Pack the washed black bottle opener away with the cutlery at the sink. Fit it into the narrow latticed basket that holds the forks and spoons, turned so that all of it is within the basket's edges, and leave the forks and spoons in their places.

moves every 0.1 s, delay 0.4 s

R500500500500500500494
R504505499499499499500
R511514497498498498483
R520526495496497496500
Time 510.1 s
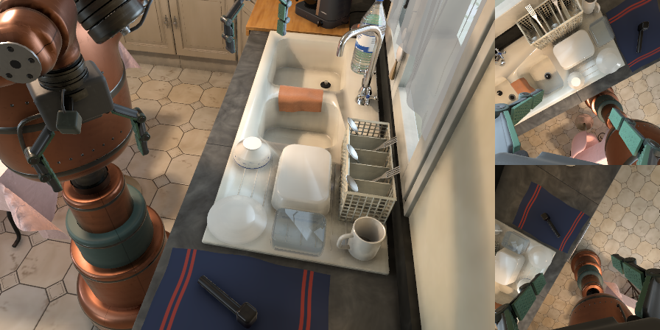C546 R438616362500600500417500444138e356568341 L505614466500600500417500444138e441563405

R529537492494496495484
R536544490492495493500
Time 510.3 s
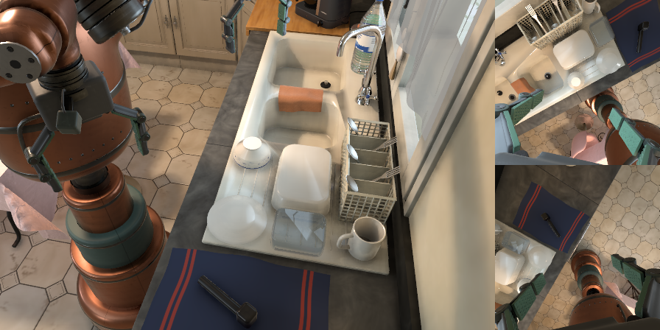C546 R438616362500600500417500444136e356568341 L505614466500600500417500444138e441563405

R539548490492495492481
R540550489491494492500
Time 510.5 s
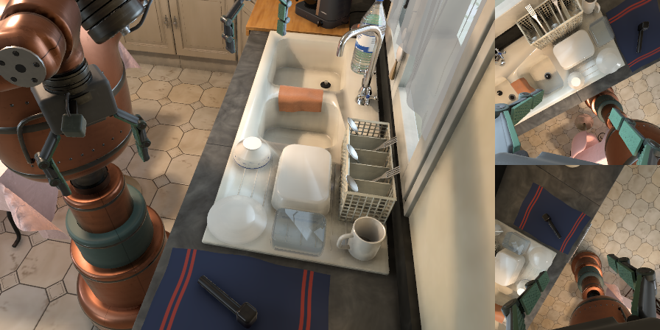C546 R440618361502600499418501443122e356569341 L505614466500600500417500444138e441563405

R539551489491494492483
R539551489491494491500
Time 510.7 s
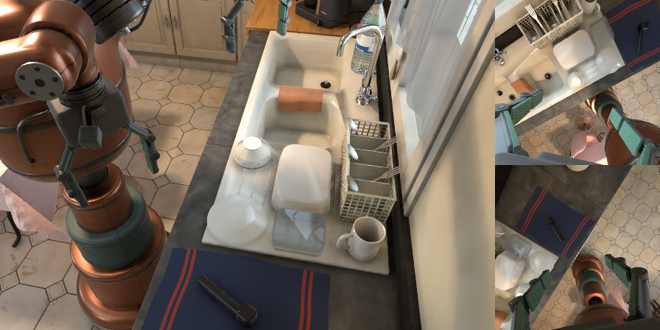C546 R445625360504600495419501441114e358571341 L505614466500600500417500444138e441563405

R539551490491494491481
R538552490492494491500
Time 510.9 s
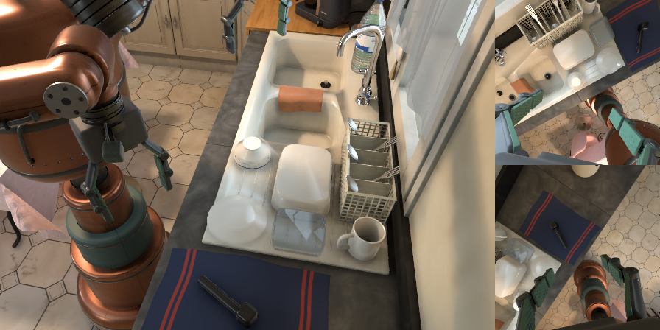C546 R452633358509599491421501439101e362575342 L506614466500600500417500444138e441563405

R537553491492494491490
R535554490492495492500
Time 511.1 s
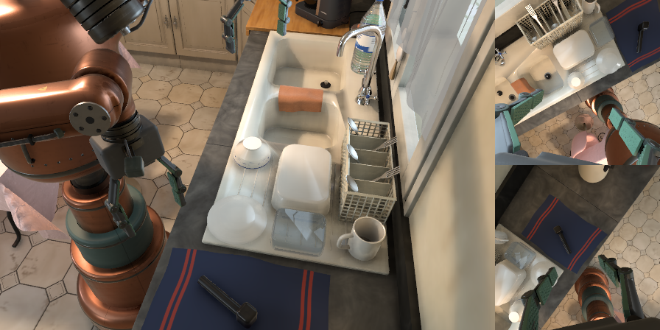C546 R459642356513598486423501436091e365579343 L505614466500600500417500444138e441563405

R533555491492495492500
R531557491492495493500
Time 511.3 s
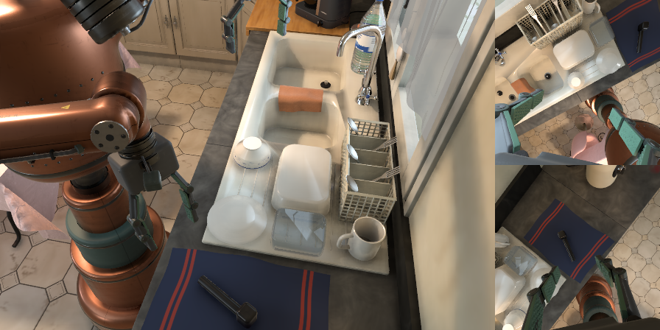C546 R465650354518597482426501433079e368583343 L505614466500600500417500444138e441563405

R529558492493495493500
R528557493493495493500
